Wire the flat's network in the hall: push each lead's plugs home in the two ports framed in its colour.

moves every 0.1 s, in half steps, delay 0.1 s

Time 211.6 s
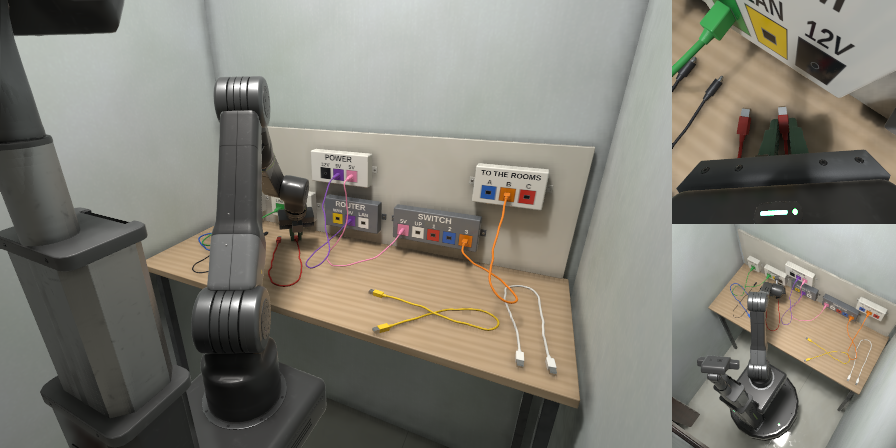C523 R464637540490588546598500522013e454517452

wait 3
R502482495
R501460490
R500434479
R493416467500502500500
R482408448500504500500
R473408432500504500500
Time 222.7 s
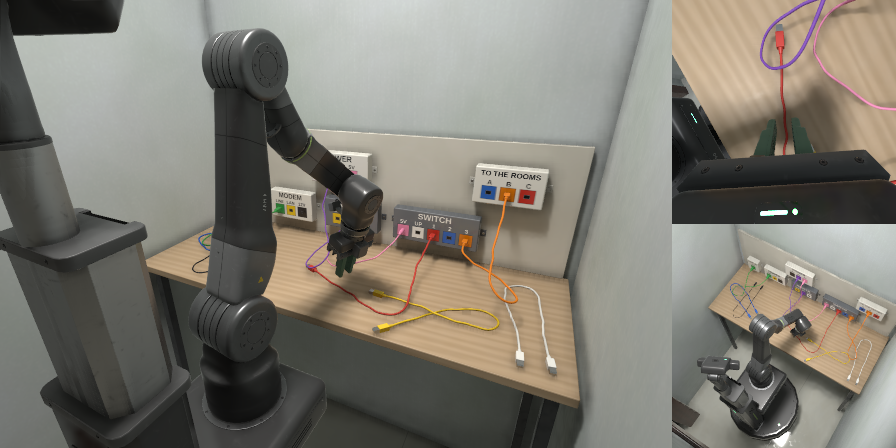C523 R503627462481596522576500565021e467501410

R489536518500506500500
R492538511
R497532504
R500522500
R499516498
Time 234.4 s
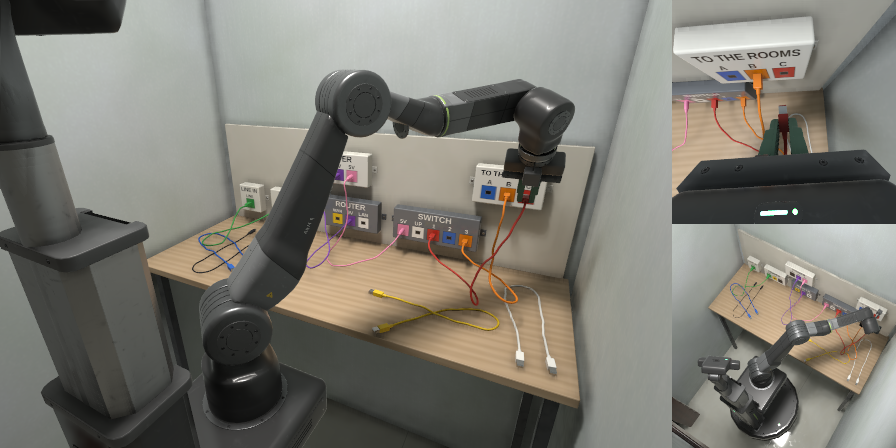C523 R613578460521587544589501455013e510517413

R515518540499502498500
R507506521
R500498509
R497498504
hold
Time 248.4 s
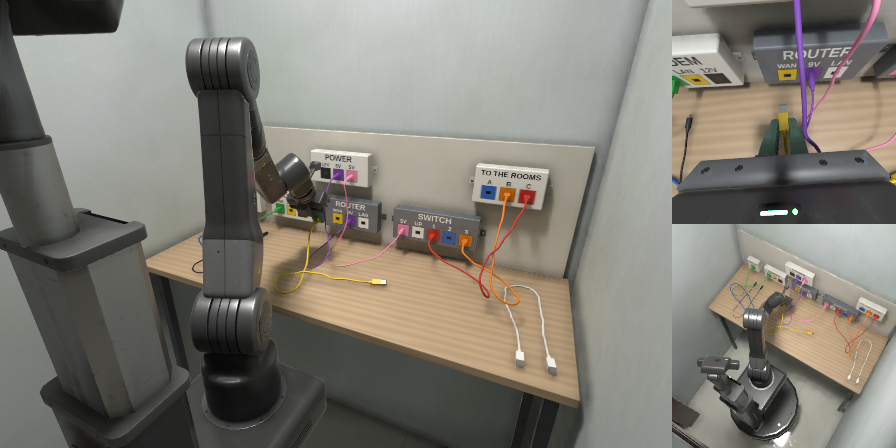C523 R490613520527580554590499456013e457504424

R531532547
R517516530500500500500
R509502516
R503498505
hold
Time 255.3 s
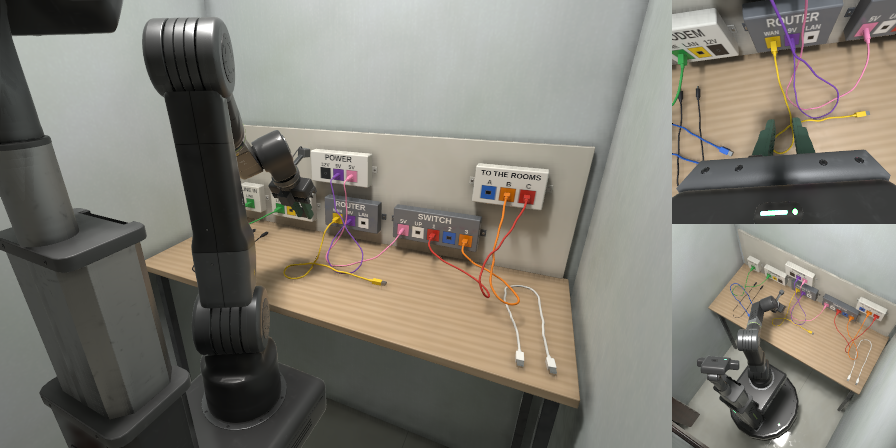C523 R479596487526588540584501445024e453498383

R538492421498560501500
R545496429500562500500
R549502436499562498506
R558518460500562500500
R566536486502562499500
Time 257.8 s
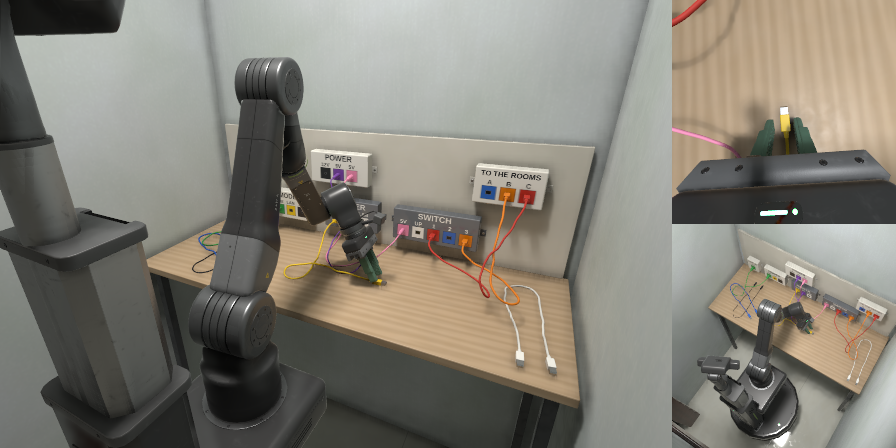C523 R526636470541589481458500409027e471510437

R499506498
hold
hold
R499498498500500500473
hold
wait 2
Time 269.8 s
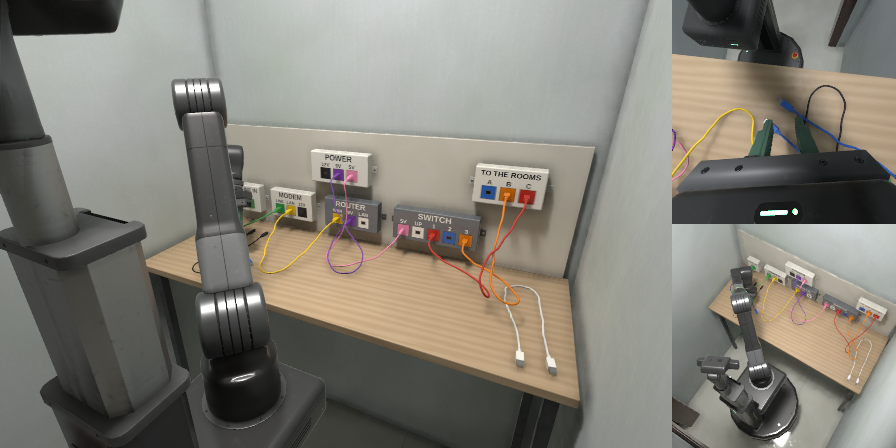C523 R421616501507589454401512509030e430518448

R484504484502442499500
R487516482502452499500
R494530481502466499500
R500532484500482500500
R502528487500494500500
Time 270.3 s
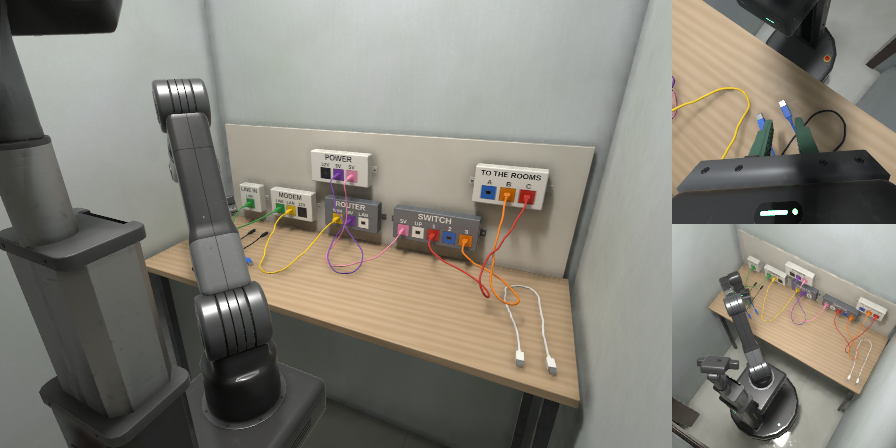C523 R418622497525589461406513470030e424518445

R503518494
hold
hold
hold
R503498501500510500500
R506498503500524500500
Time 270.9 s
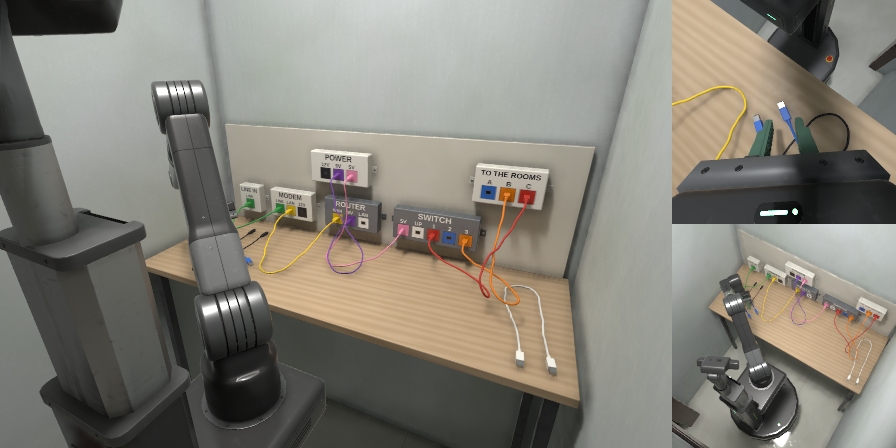C523 R418624496524589461405513471030e424519446

R511498508501540502500
R513496511501554502500
R514494513501560502500
R513496511501562502500
R512496509501562502500
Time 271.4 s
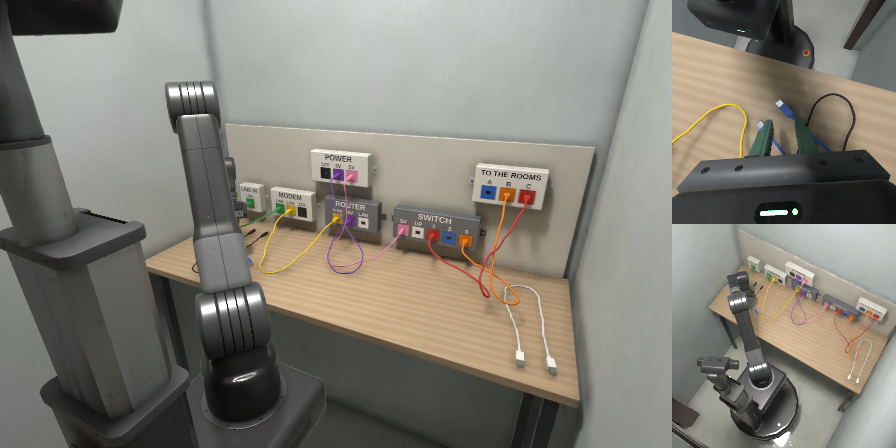C523 R421624499504589455402512516030e431519450

R513496507501562502500
R512494505501562502500
R509496504501562502500
R508496502503562501500
R510496501503562501500
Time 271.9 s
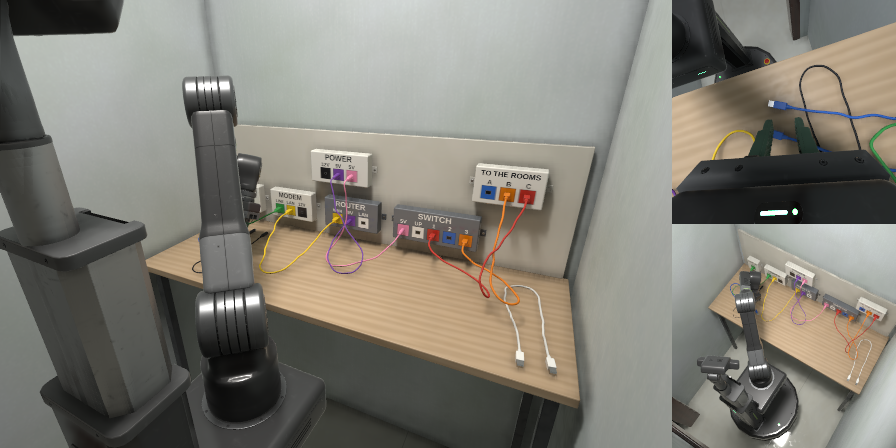C523 R424623501476589462429511569030e440515447

R509494500503560501500
R506494499502560499500
R505496497502562499500
R505496497502562499500
R504494495503562501500
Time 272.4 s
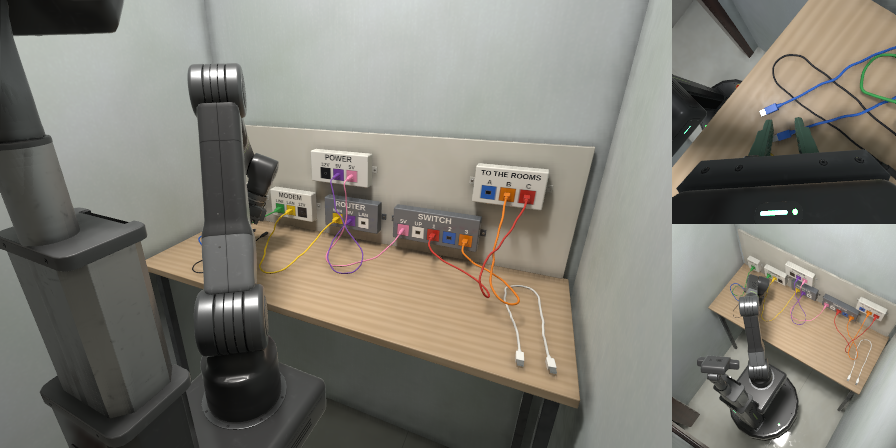C523 R426622502460590483481509598030e446509438

R503496496503562501500
R501496497502560499500
R500496496502560499500
R499496494502562499500
R499496494501562497500
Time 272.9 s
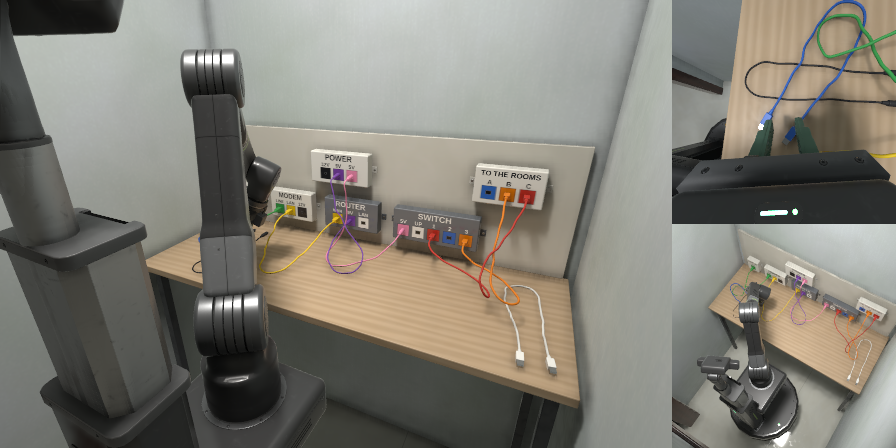C523 R426621501458590511539507592030e447504425

R497496495501562497500
R495496496502562499500
R495496496500562500500
R495496496500562500500
R494496497501560497500
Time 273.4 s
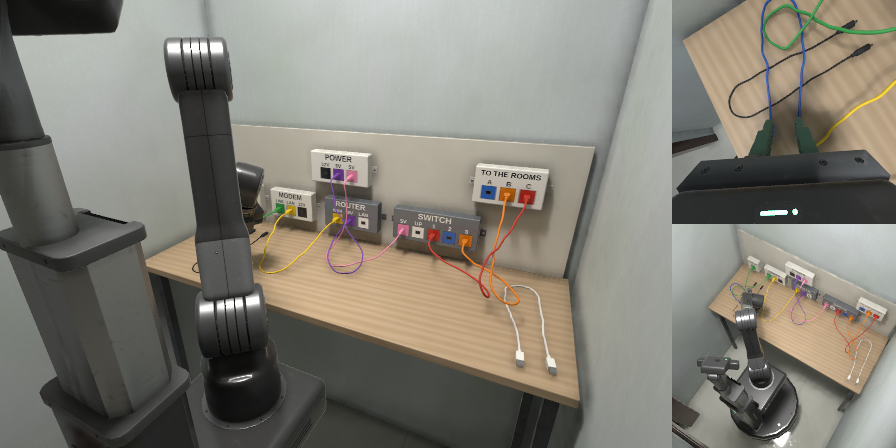C523 R425621500473591532584506554030e445501415

R494496497499556498500
R494496497500554500500
R495496498502556499500
R493496499502558499500
R493498499500560500500
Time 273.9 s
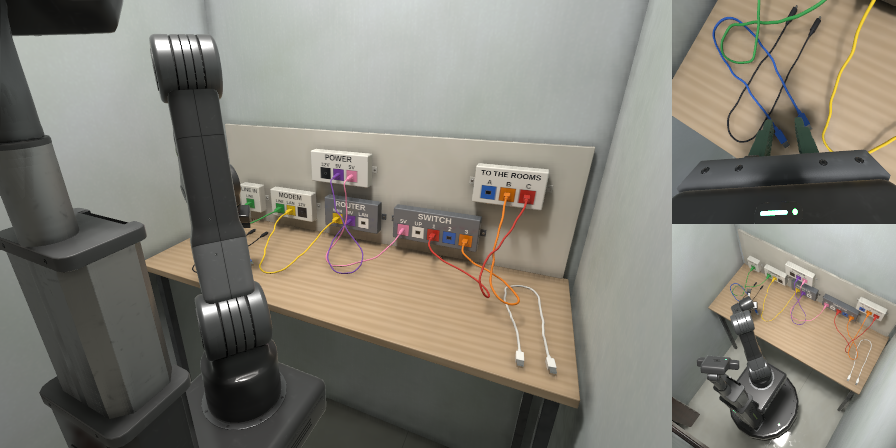C523 R423620500495591541600504503030e441501413

R495498498500562500500
R493496499500564500500
R493496499500564500500
R493496499497562499500
R493496499497562499500
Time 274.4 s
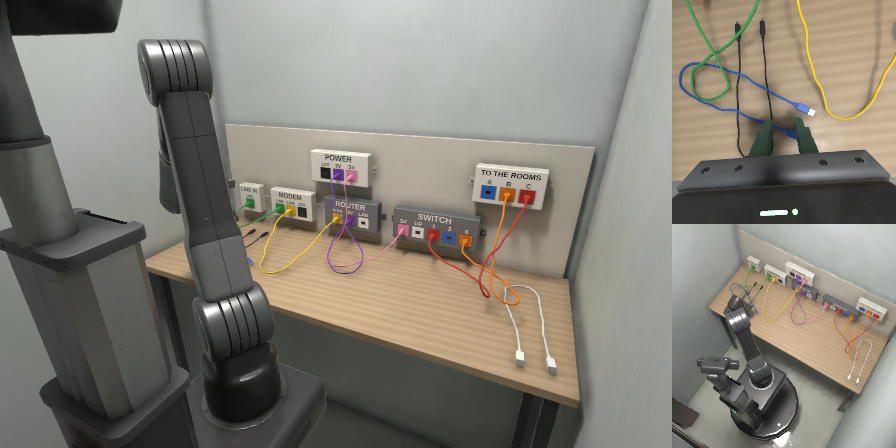C523 R421619500520591537584504446030e434503417

R493496499500562500500
R493498499500562500500
R495496498498562501500
R495496498498562501500
R496496500497562499500
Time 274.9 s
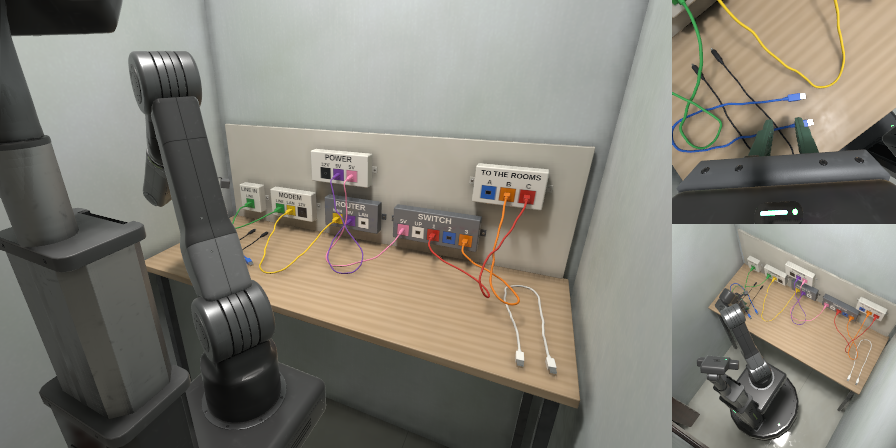C523 R418618500536591518539502408030e426507425

R496498500497562499500
R496498497500562500500
R497496495500562500500
R497496495498562501500
R497496495498562501500
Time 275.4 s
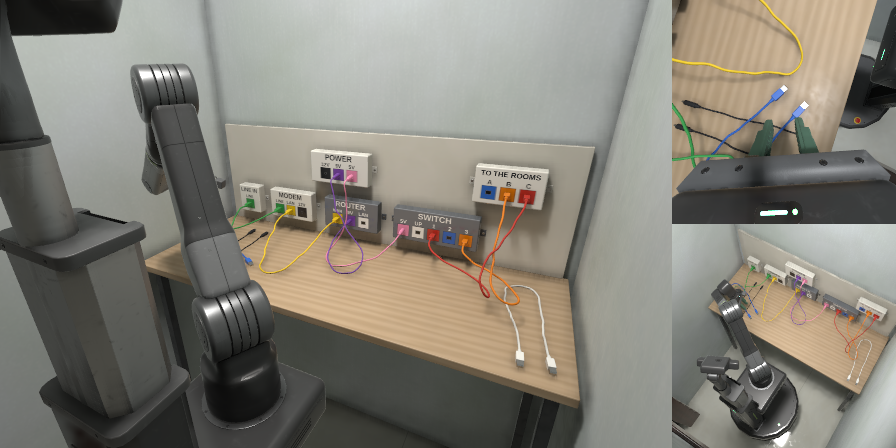C523 R417618499540592493479501402030e423512434

R497496495499562503500
R500504491499556503500
R505518488500544500500
R508528489500530500500
R509532491500514500500
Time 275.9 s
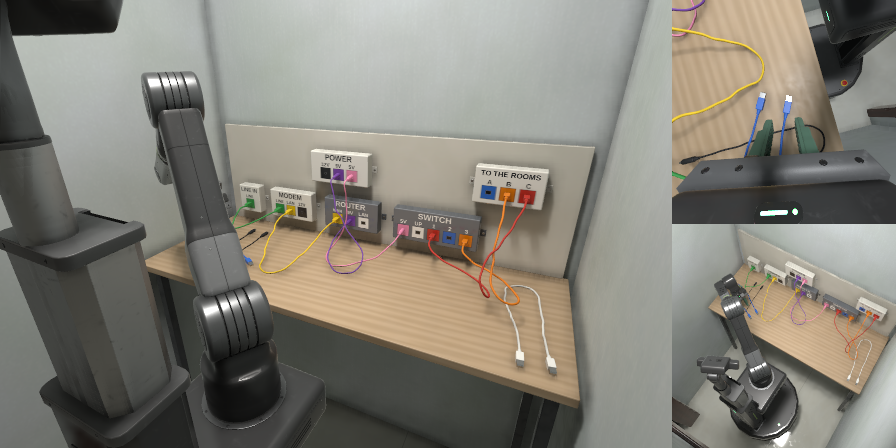C523 R416620497530592474434500425030e423515440

R507524492500504500500
R504510495
hold
R501500497
hold
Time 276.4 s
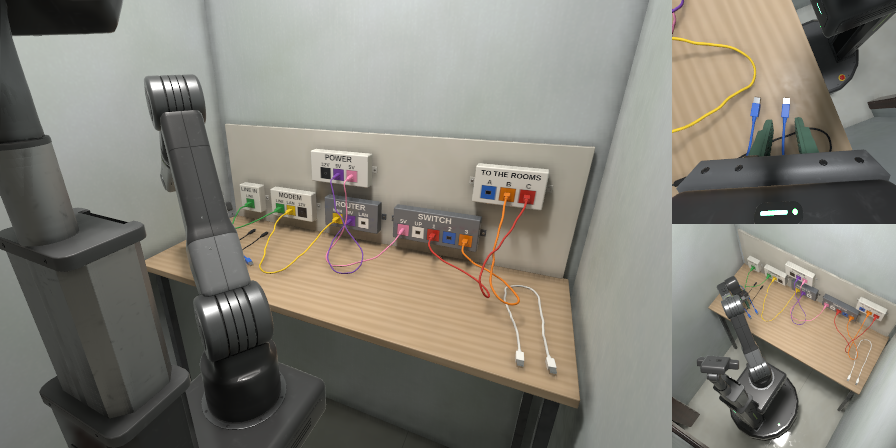C523 R418624496529592472431500427030e423516441

R503502496500500500503
R508512493
R513524486500498500500
R515534482
R514536483500498500500
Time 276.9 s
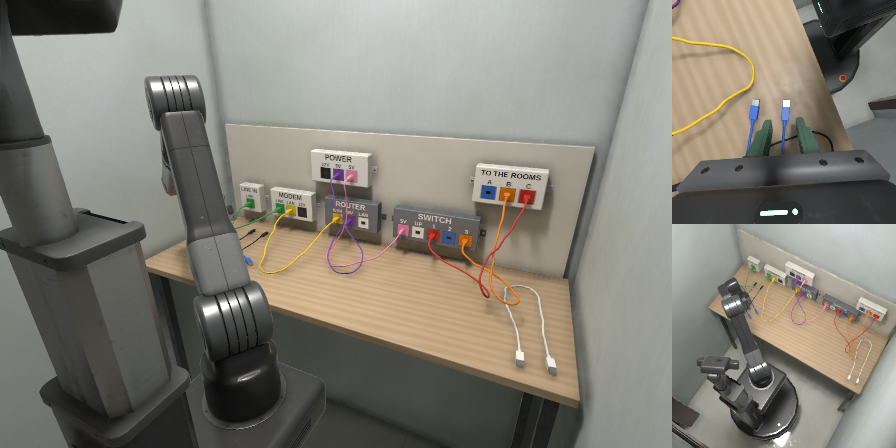C523 R419628494529592472432500427033e423516442

R510534490
R504528495
R501520497
R501512497
hold
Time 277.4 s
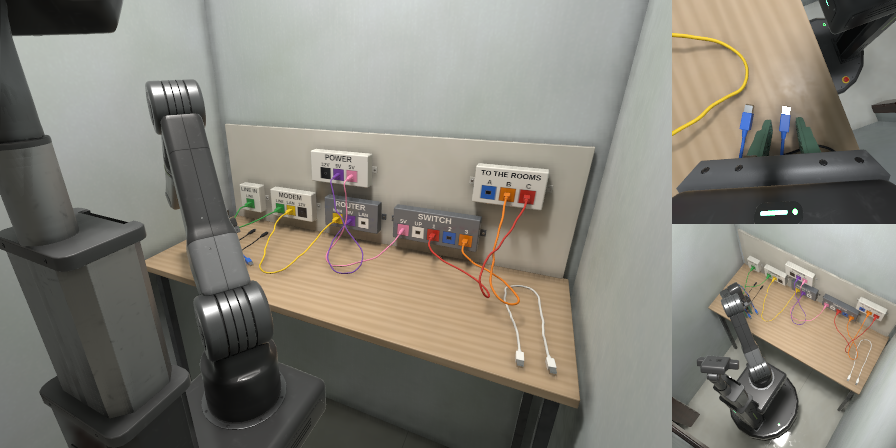C523 R421637493529592472432500426033e421519445

hold
hold
R502498499500500500467
hold
hold
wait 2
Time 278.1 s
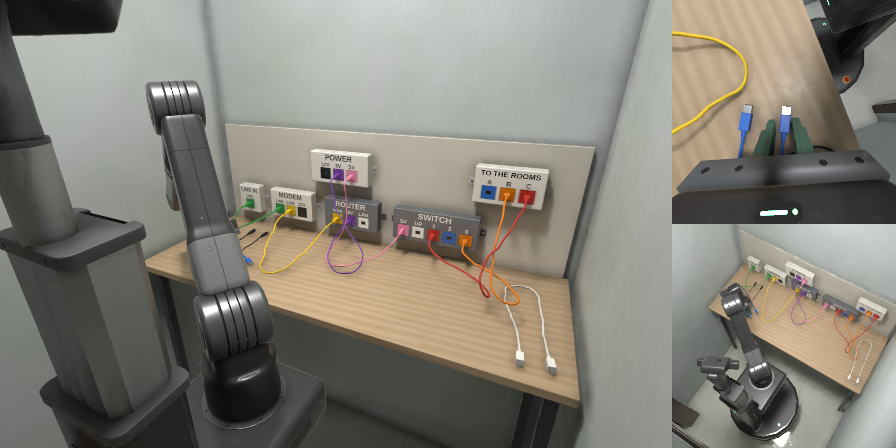C523 R421637493529592472432500426014e421519445

hold
hold
hold
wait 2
R498482501
R497462502
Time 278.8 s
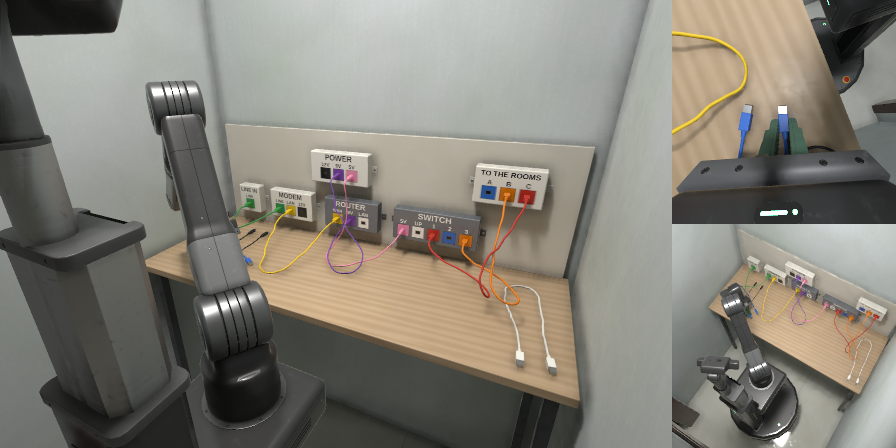C523 R421635493529592472432500426013e422518444

R496436500500498500500
R500416496500494500500
R514402481500484500500
R530398463499476498500
R541396454499474498500
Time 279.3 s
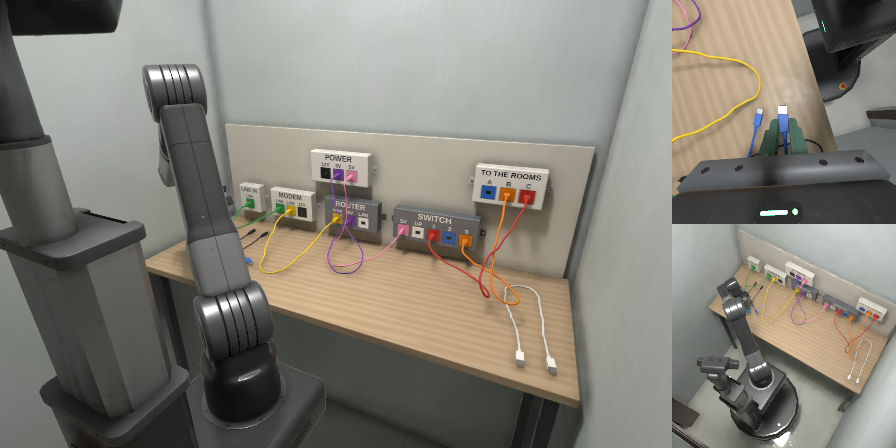C523 R423612489532592476441500419013e429508430

R548400450499472498500
R561408454499470498500
R575418458499470498500
R587426463499470498500
R595432465498470497500
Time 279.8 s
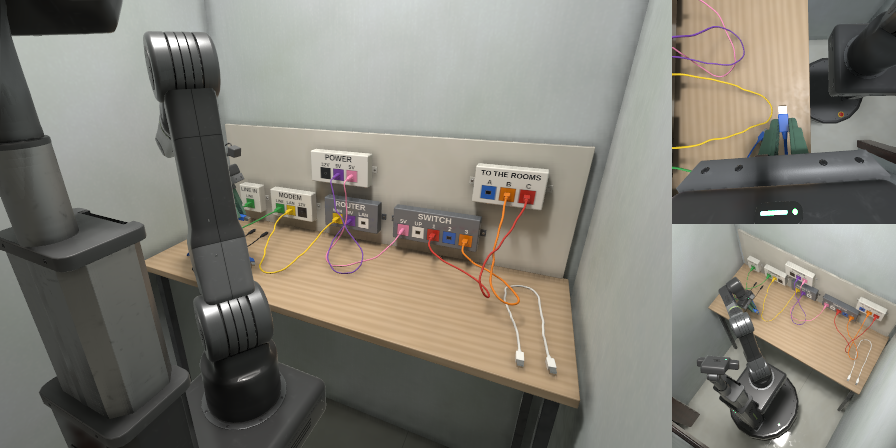C523 R441588477538591486466500406013e445499404

R599434467499470498500
R600436469501470497500
R601438471501472497500
R602446477501472497500
R609464494501472497500
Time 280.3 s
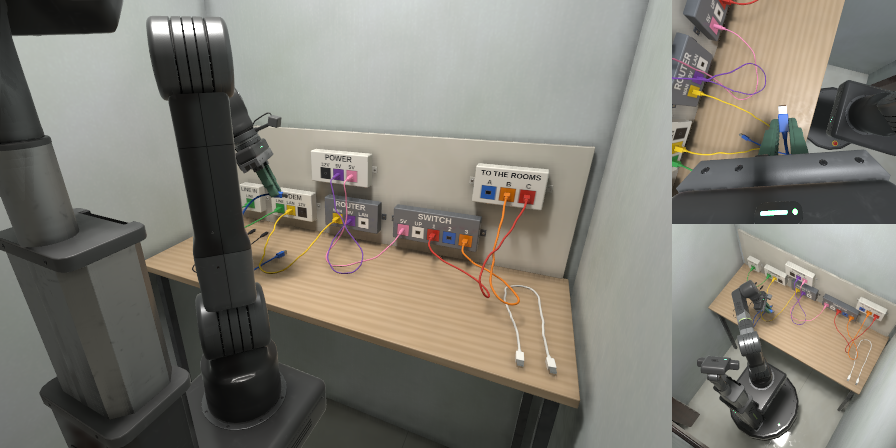C523 R469571469542591498494501400013e455498381

R615480509501474497500
R619492511501476497500
R621498508501474497500
R622500496501474497500
R619502483501472497500
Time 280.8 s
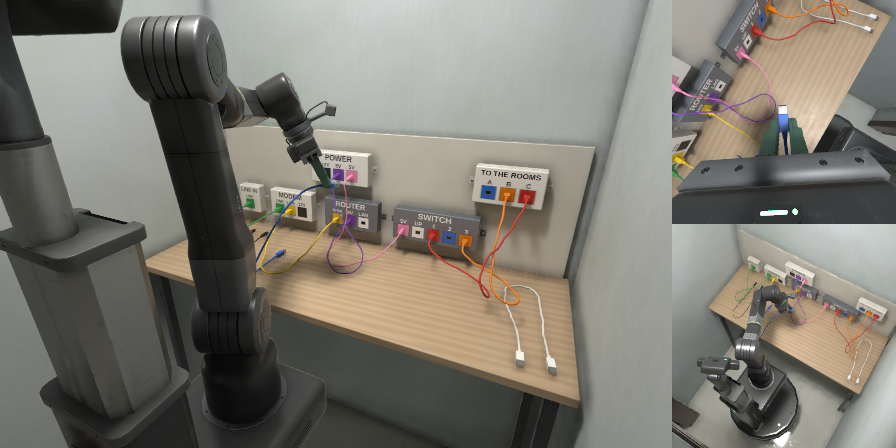C523 R502568469542590509519501402013e452498378

R616502469502472499500
R612500458502472499500
R602506449501472497500
R595516449501472497500
R589540471501470497500
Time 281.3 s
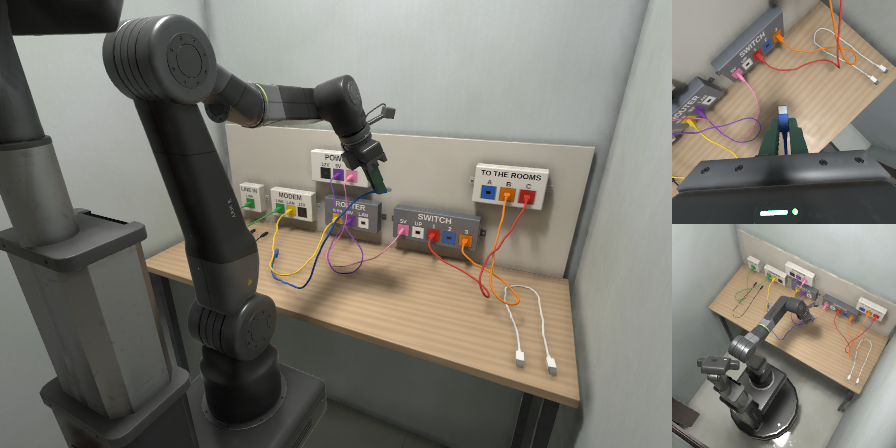C523 R531570457538590521546501411013e446498379

R585566496502468499500
R585582512502466499500
R582586520502466499500
R580588528502468499500
R576586538502468499500
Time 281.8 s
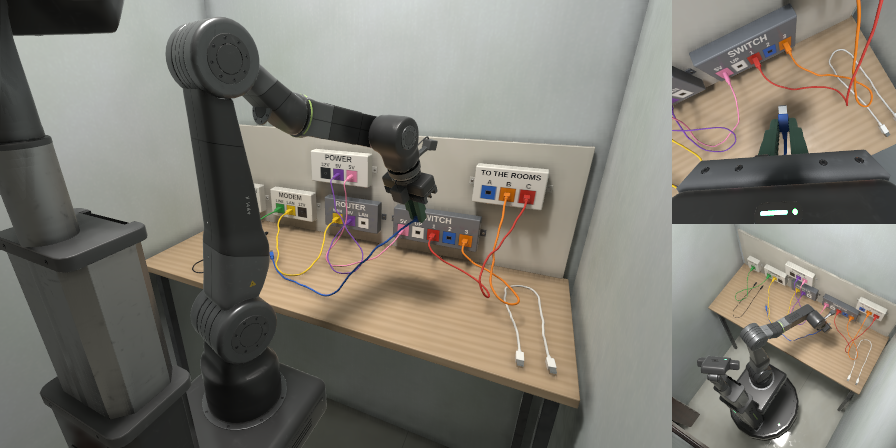C523 R554591460530589533572502430013e464499399

R569582553502468499500
R562578566502470499500
R555572573502474499500
R549566571502478499500
R539552565502486499500
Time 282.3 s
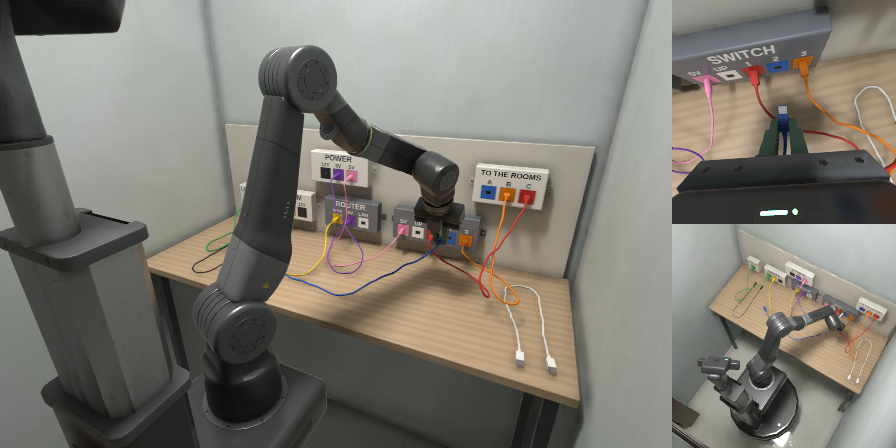C523 R571612477520589541588502452013e490508418

R529536555
R516518537
R509504520
R502498508
hold
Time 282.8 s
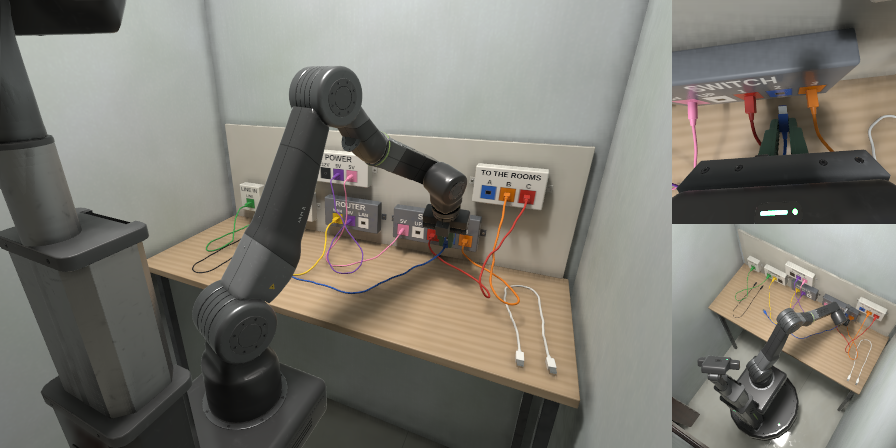C523 R576618486520589542589502454013e496513425

hold
R499498498
hold
hold
R497498499
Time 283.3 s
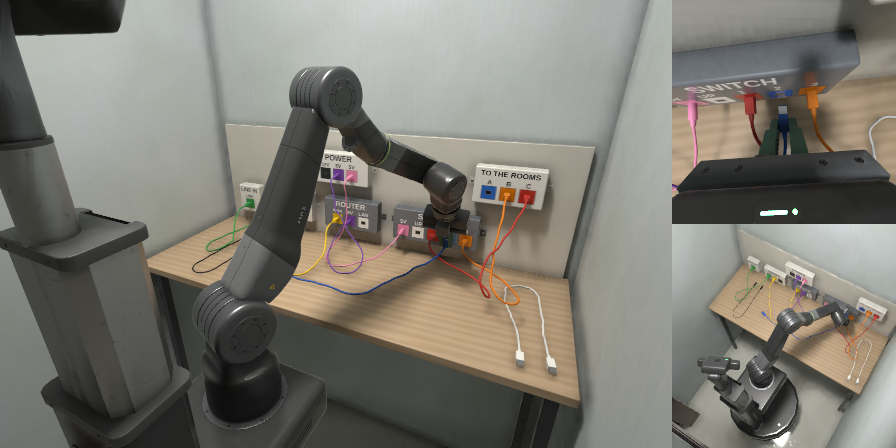C523 R576618486520589542589502454013e496513425

R496498500
hold
hold
hold
hold
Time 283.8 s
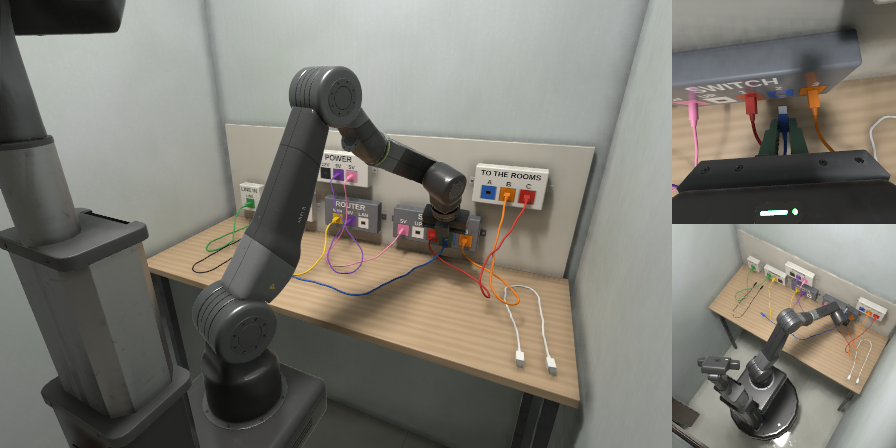C523 R576618487520589542589502454013e496513425

hold
hold
hold
hold
hold
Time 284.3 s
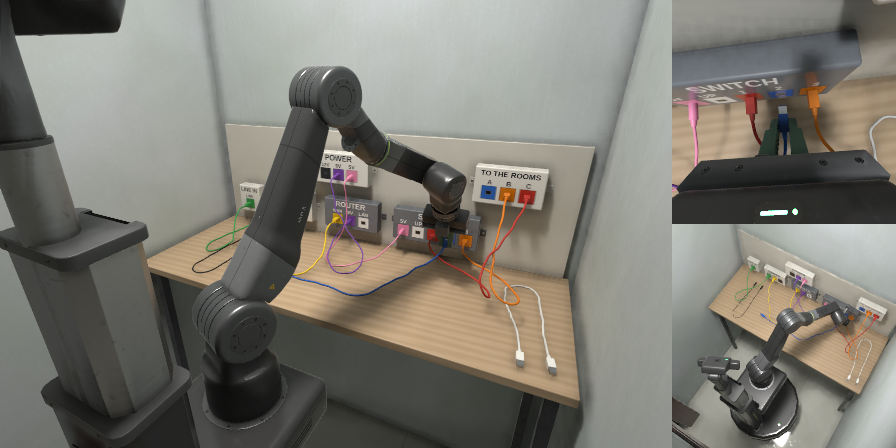C523 R576618487520589542589502454013e496513425

hold
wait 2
R502498508496498500500
R504496516493496499500
R504498516496498500500
R504498511
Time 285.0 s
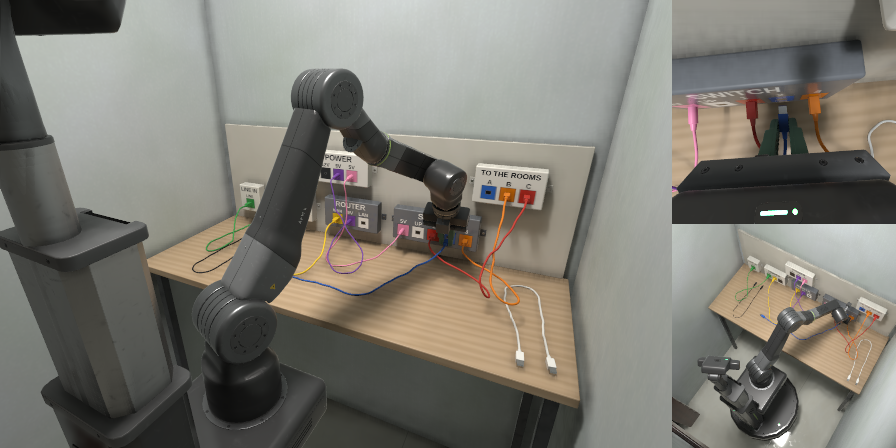C523 R577618489519590539589501455013e497515428

R502500508
R501500506
R501502506
R502502508
R503502510
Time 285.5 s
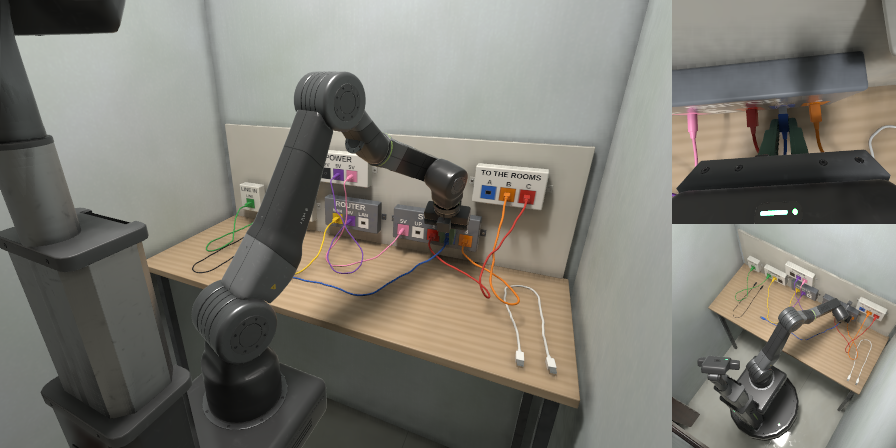C523 R578618491519590540589501455013e498516429

R503500510
R503500510
R504500511
hold
hold
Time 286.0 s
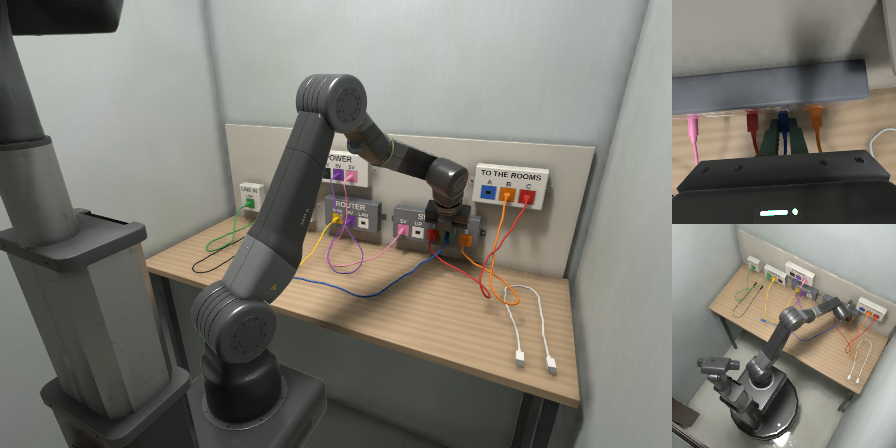C523 R579618493518590539589501455013e499517430

hold
hold
R506500515
R508498523
R506496519
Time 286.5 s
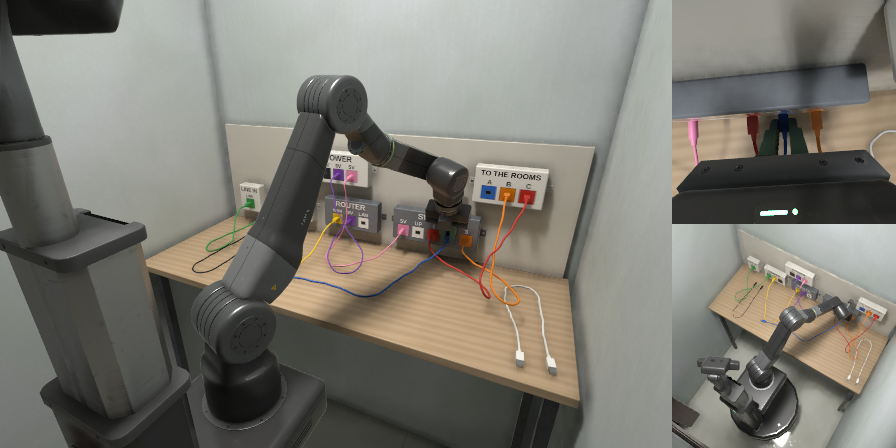C523 R579618493518591538589501455013e499517431

hold
hold
hold
R509498520
R511498524
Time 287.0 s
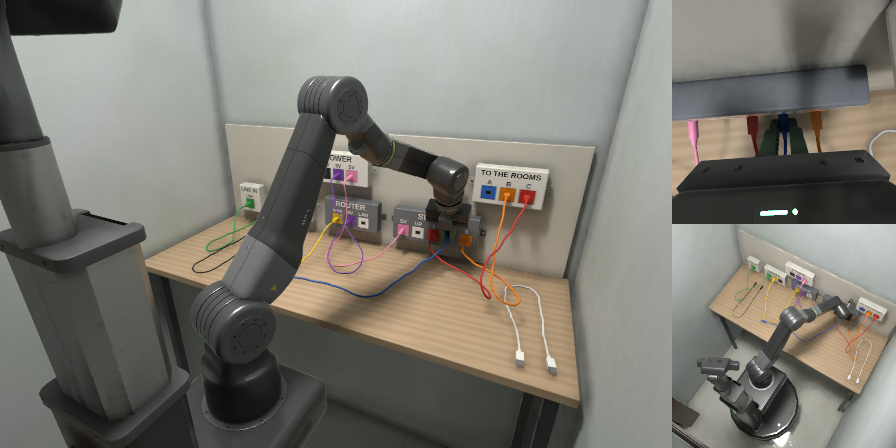C523 R579618493518591537589501455013e500518431

hold
R510498522
R504498511
R498498501
R497498499
hold
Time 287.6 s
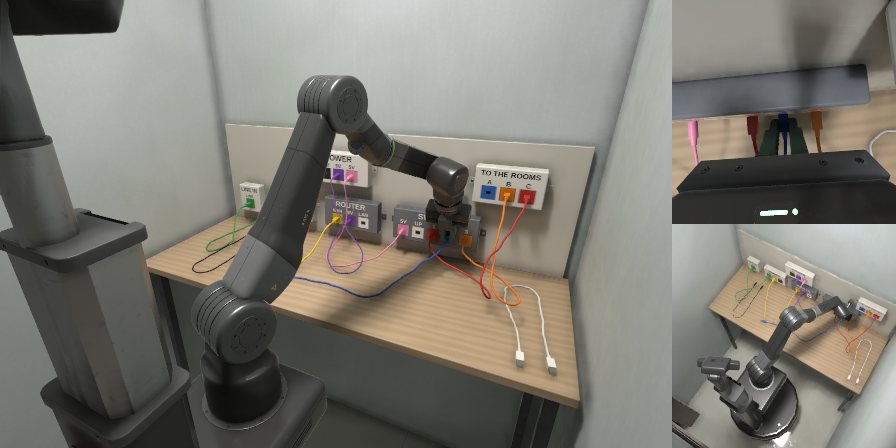C523 R579618493519590539589501455013e499517430

hold
R496496500500500500511
hold
R497496499
hold
hold
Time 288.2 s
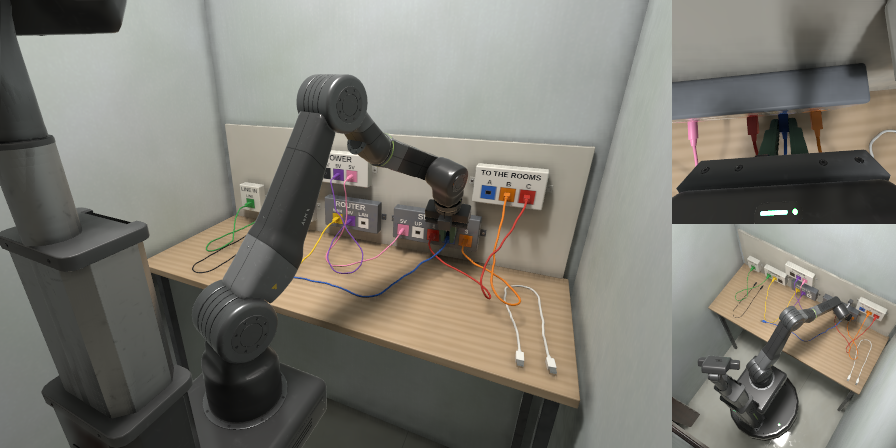C523 R579618493519590539589501454024e499517430

R497498499
hold
hold
R494486490
R486474480502498499506
R470464471502492499500
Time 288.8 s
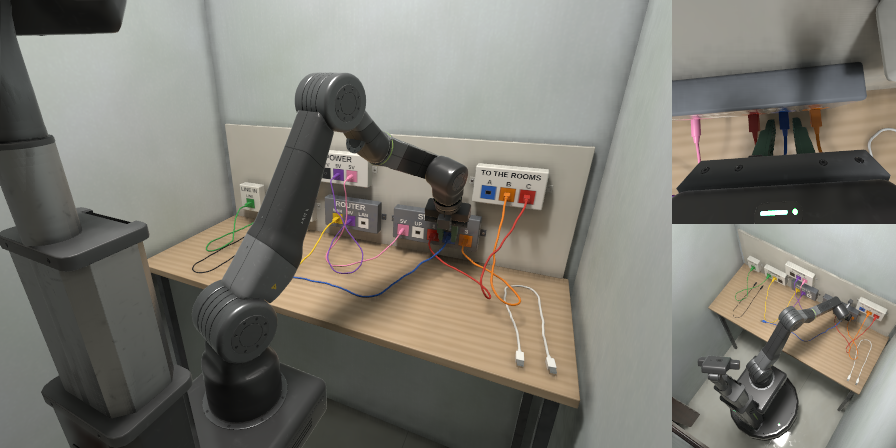C523 R578615491519590539589501455024e497515428

R450460468500484500500
R419474474500470500500
R394492484500456500500
R379504488500448500500
R373506491500446500500
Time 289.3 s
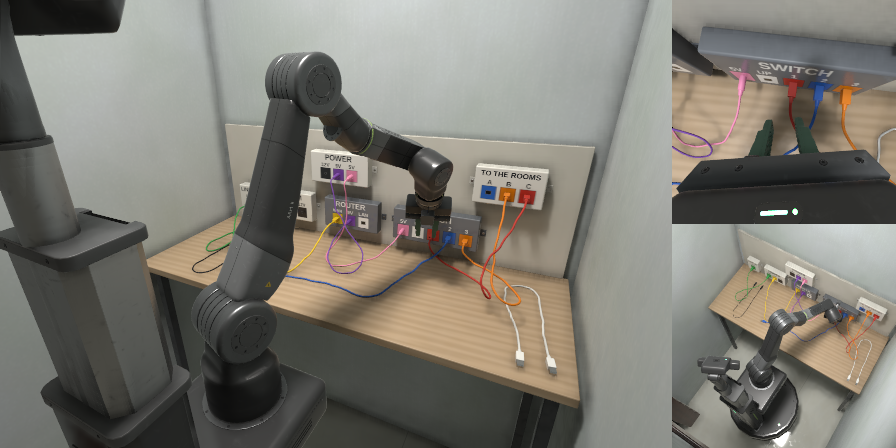C523 R554610485506590544599501486030e484507419

R372506492501444502500
R373508491501442502500
R374508493503444501500
R373508494501444502500
R373508494500444500500
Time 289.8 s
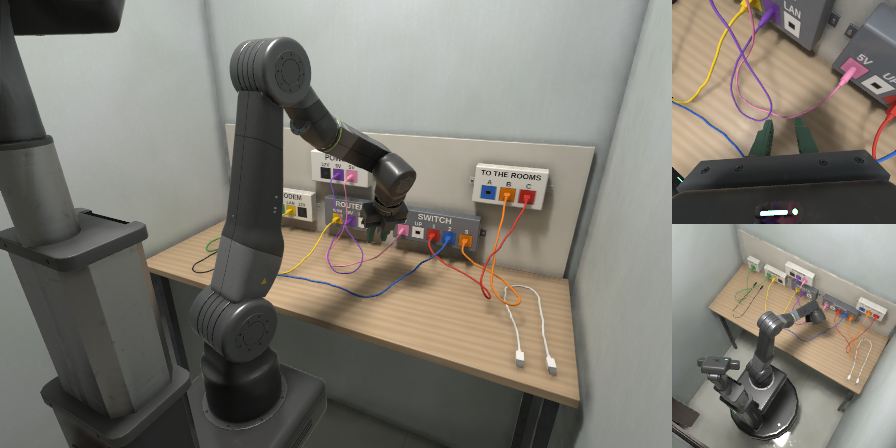C523 R519613483482589542592500539030e473502413

R374508495501444502500
R374508495501444502500
R376508496501444502500
R376508496501446502500
R377506498501446502500
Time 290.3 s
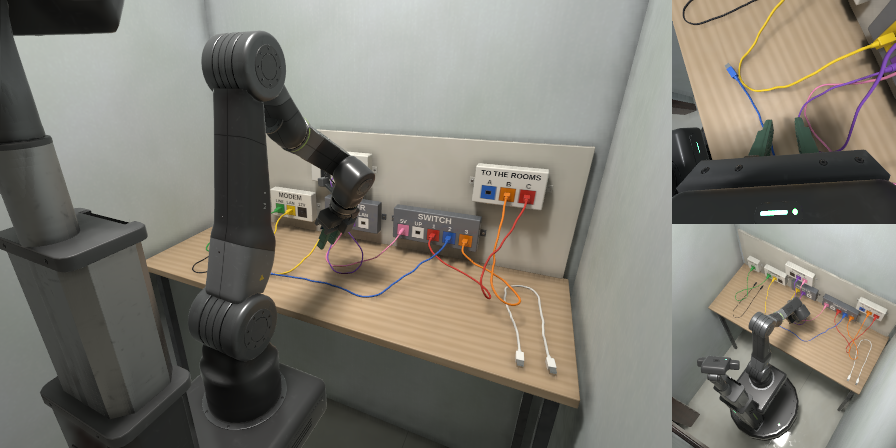C523 R485615483463589528560500580030e464500411

R377506498501446502500
R383510499501450502500
R399522500499458503500
R419532499499470503500
R451534502501484502500
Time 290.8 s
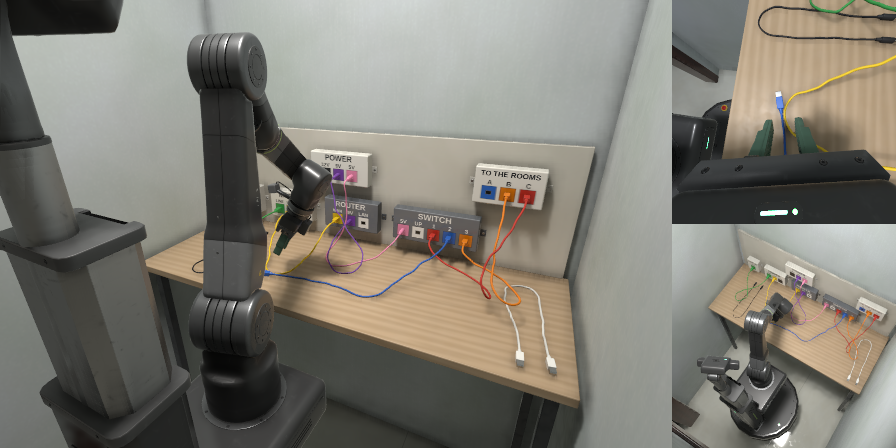C523 R456620482454588510522500598030e458501416

R478530501500494500500
R493518499
hold
hold
hold
hold
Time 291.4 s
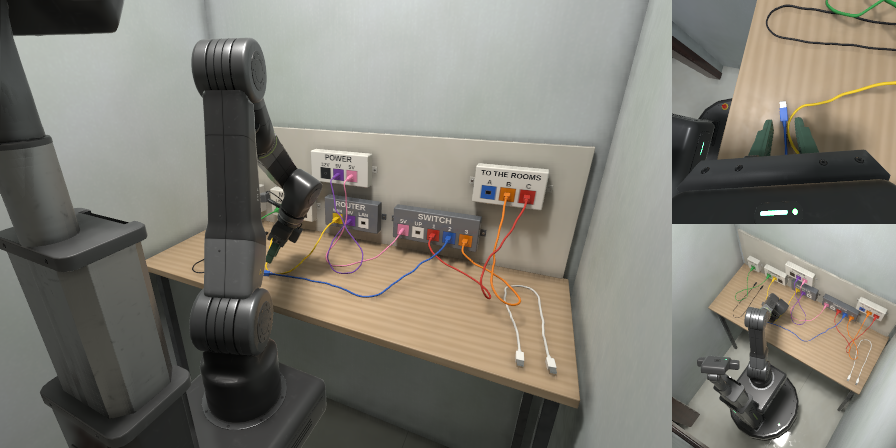C523 R453625483454588509519500598030e457502420

hold
R502500499
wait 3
R492512498500500500494
R484528500
R480540502
R482544501
R490536499
